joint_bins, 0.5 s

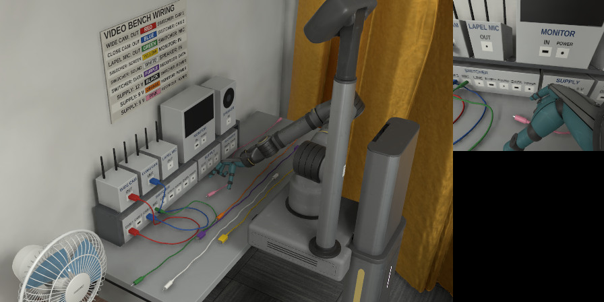R joints 96 68 59 130 7 -3 -42, 433 -63 68, 17 62 -77, 97 -26 0, 60, tips 13 -10 103, 12 89 104, 6 36 62. Torso joints 590. Base. Camera -454 1285 1174, 46 -72 -52, -84 -54 0

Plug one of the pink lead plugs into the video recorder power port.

120 96 132 129 131 126 131 155 128 134 128 128 122 128 128 128 128 128 128 128 128
